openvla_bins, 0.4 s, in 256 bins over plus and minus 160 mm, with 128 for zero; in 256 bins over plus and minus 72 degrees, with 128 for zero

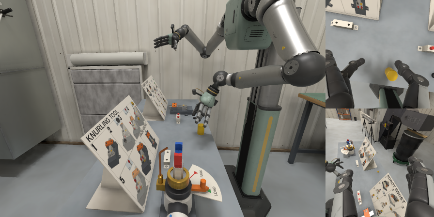R 17 -420 1035, -50 63 -59, -87 -34 37, 126, tips 0 -75 145, 23 74 147, 0 74 147, -23 74 147. L 178 45 838, -46 83 32, 1 -36 93, 71, tips 0 46 145, 23 -102 129, 0 -43 146, -23 -102 129. Base. Camera 475, -3 -94 -35

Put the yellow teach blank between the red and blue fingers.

129 127 129 128 128 128 255 128 128 128 128 128 128 128 128 128 128 128 128 175 141 167 127 138 125 144 128 128 128 128 128 128 128 128 128 128 128 128 128 128 128
